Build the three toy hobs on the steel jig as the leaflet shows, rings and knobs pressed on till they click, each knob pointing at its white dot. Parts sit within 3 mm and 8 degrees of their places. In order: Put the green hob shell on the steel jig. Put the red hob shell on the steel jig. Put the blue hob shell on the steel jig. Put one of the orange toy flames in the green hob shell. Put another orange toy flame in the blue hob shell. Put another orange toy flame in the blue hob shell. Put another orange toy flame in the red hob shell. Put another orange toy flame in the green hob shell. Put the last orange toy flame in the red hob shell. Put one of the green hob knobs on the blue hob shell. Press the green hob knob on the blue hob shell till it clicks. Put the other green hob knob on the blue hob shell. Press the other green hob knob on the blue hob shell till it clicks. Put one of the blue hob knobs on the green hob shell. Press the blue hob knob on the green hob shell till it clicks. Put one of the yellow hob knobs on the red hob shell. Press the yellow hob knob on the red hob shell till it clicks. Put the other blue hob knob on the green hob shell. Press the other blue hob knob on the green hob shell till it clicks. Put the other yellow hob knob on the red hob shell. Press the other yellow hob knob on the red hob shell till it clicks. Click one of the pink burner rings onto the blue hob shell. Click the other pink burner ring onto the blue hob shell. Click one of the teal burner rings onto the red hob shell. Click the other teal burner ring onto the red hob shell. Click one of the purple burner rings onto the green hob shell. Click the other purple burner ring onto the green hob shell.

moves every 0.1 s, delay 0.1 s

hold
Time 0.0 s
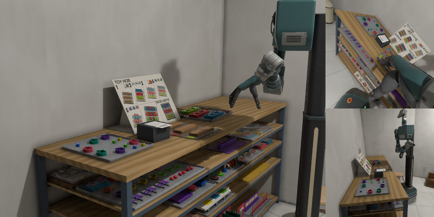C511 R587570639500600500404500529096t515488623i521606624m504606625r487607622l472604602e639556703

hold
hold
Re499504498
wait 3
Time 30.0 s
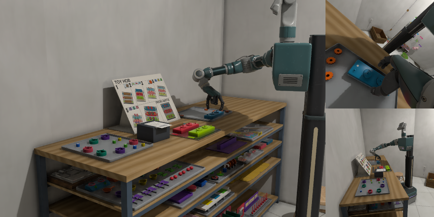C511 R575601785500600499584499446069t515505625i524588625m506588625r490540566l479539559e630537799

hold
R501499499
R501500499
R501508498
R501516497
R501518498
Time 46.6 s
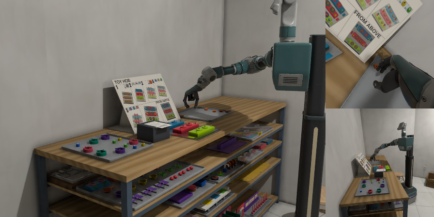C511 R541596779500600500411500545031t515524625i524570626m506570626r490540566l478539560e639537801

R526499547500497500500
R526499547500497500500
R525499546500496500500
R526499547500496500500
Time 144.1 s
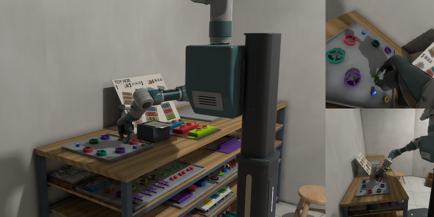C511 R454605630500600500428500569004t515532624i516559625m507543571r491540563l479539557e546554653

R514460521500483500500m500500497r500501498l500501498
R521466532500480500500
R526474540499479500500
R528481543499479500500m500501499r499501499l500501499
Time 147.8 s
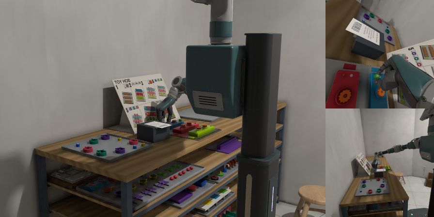C511 R498605700500600500412500453006t515530624i516560626m507544568r490541560l479540555e576540659

Rt500498500i500503500
Rt500495500i499506500m500500501r500500501l500500501
Rt500497500i499506500m500500502r500500502l500500502
Rm499501503l500499503
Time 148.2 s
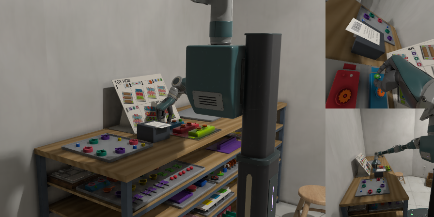C511 R498605700500600500412500453012t515527624i516564625m507544568r490541561l479540555e575540659

Rm499501503r500500502
Rm500500502r500500502l501499502
Rm500500502r500500502l500500502
Rm500500502r500500502
Rm500500502l500500501
Rr500499501
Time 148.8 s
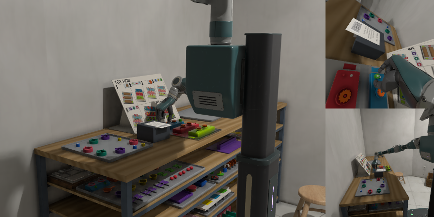C511 R498605700500600500412500453015t515526624i515567626m506544573r490541565l478539559e576540659

Rm500500501r500499501
R500497499
R501491499
R501486499
R506488501
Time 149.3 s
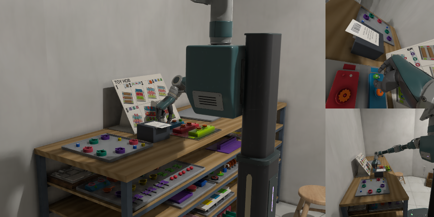C511 R498602700500600500412500453015t515526624i515567626m506544574r490540566l478539560e576540659

R510493504
R512498505
R511500504
R507502502
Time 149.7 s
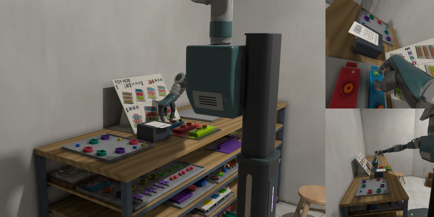C511 R502600703499600500412500453015t515526624i515567626m506544574r490540566l478539560e578538659

R503505500
R500509498
R500512498
R502516499
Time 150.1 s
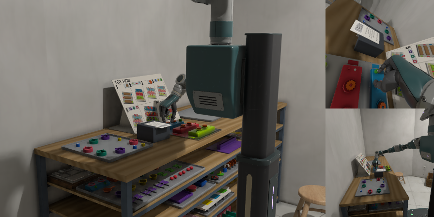C511 R503602703498600500412499453014t515526624i516565625m506544574r490540566l478539560e578539659

R502519499i499503501
R503519500i499505501
R504517500i499507502
R504510500i499508503
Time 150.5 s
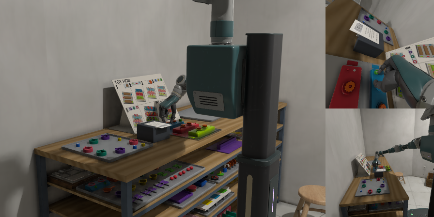C511 R502602703497600499412497453012t515526624i516563623m506544574r490540566l478539560e577540659

R503502500i498509503e502494501
R502494499i498508503
R501489498
R500489497i500502500
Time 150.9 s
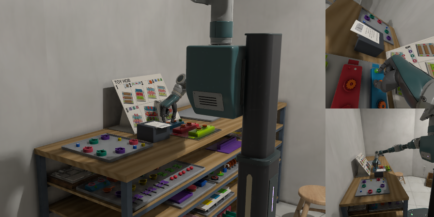C511 R503601703499600499412499453017t515526624i514571627m506544574r490540566l478539560e578538659

Ri501497499
R500497498i501496499
hold
R499498498
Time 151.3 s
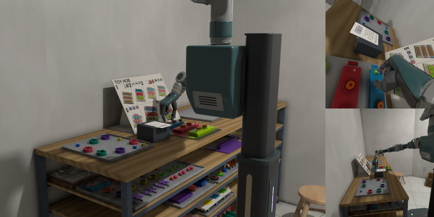C511 R503599703500600500412500453015t515526624i515569626m506544574r490540566l478539560e579537660

R495489494500502500500
R488480489500505500500
R477474482501507499500
R468474476501508500500
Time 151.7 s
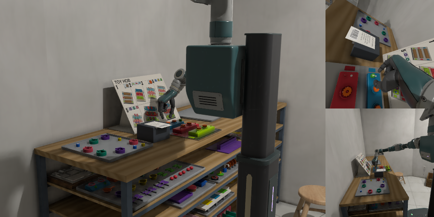C511 R500593700500600500410500457015t515526624i515568626m506544574r490540566l478539560e580536660

R461479472500509500500
R459485470500509500500
R458491469500509500500e483498503
R458495469500509500500e481499502
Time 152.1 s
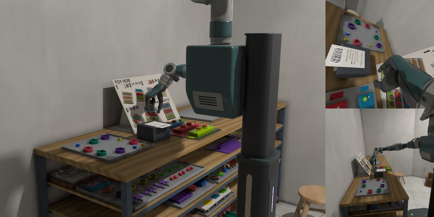C511 R483585689501600500405501469015t515526624i515568626m506544574r490540566l478539560e577534660

R458498468500509501500e478501502
R457500467500509501500
R457500468501509500500
R457501468501509500500
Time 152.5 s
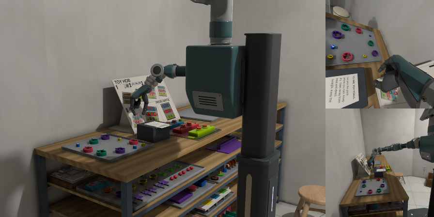C511 R464585676500600500402500482015t515526624i515568626m506544574r490540566l478539560e568534661

R458503469500509500500
R458504469500509501500
R458506469501509501500e463502494
R459508468501509500500e461501492
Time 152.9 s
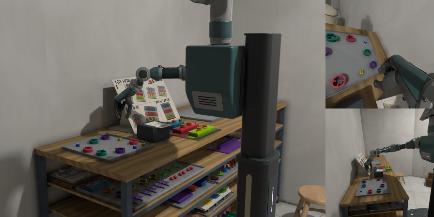C511 R446586663500600500400500495015t515526624i515568626m506544574r490540566l478539560e554535660

R458508469500509500500e461503489
R458508469500509501500
R458509469501509501500
R459509469501509500500
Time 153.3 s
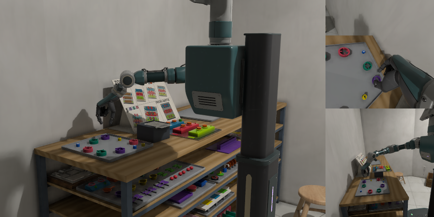C511 R428590650500600500400500509015t515526624i515568626m506544574r490540566l478539560e537536656

R459509469501509500500
R459510469501509501500
R461513471501509501500e459504469
R466516474500508500500
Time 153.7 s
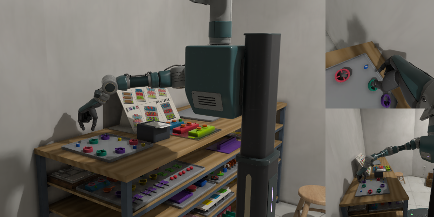C511 R410595637500600500402500522015t515526624i515568626m506544574r490540566l478539560e518539645

R477519482500505500500
R489521490501503501500
R497513497501502501500
hold
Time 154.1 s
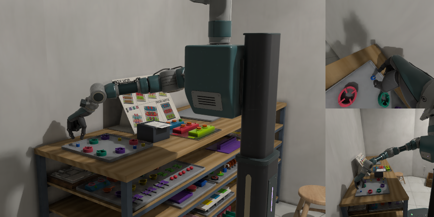C511 R401603631500600500404500529015t515526624i515568626m506544574r490540566l478539560e507542635

R500499498
hold
R500500499
R501507499
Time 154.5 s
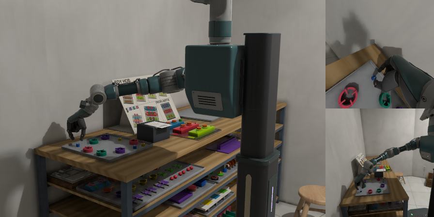C511 R401603631500600500404500529015t515526624i515568626m506544574r490540566l478539560e506543634

R502514499
R501516499
R501513499
R501508498
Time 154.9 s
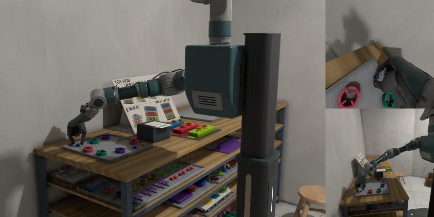C511 R401609631500600500404500529015t515526624i515568626m506544574r490540566l478539560e506545633

R501502499
hold
Ri500499500
Rt500502500i500496500
Rt500504500i500494500
Rt500505500i500493500
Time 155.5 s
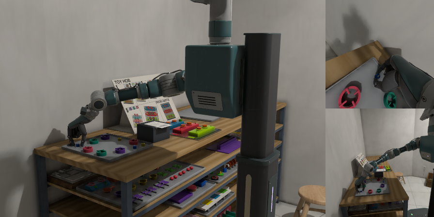C511 R401610631500600500404500529013t515527624i515567626m506544574r490540566l478539560e506546632

Rt500504500i501493499
Rt500504500i501493499
Rt500504500i501493500
Rt500501500i500498500
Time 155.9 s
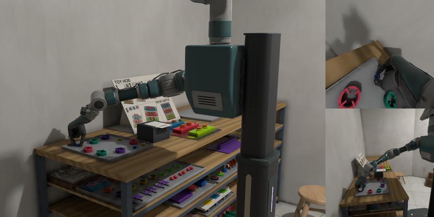C511 R401610631500600500404500529006t515531625i516560626m506544574r490540566l478539560e506546632

Rt500505498i500495497m500500498r500500498l501500498
R500498499m500500497r500500497
R500487499t500508498i501493498m500500497r500500497l501500497
R502474499m500500497r500500497
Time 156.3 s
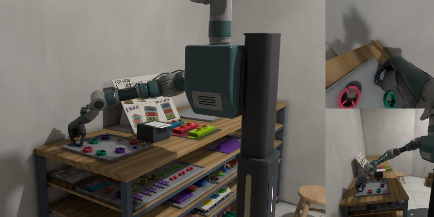C511 R401610631500600500404500529005t515532624i516559625m506544572r490540564l479539558e506546632

R511466502500499500500m500500497r500500497l500500498e509484517
R522465505m500500497l500501498e519482525
R535473509500499500500e531487531
R546483512500498500500m500500498r500501498l500501499e542493533
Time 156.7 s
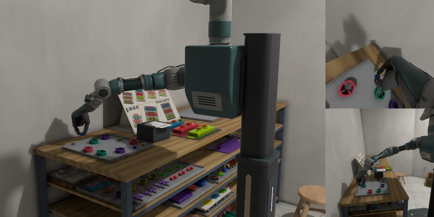C511 R407596633500600500404500528004t515532624i516559626m507544568r490540561l479540555e511540640

R551489514e547495531
R551489514
R551490513499498499500
R552491513
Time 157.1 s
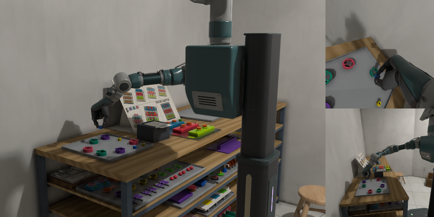C511 R428591640499600501404499527004t515532624i516559626m507544567r490541559l478540554e531537653

R552491514500498499500
R552491514
R552491514499498499500
R552492514e553488506
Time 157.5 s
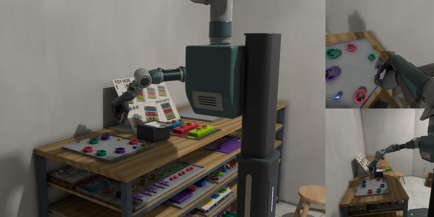C511 R451587646499600501403499524004t515532624i516559626m507544567r490541559l478540554e552535660

R552494514e552488502
R551496514500498500500e552490498
R552498514e553490494
R552499514500498499500
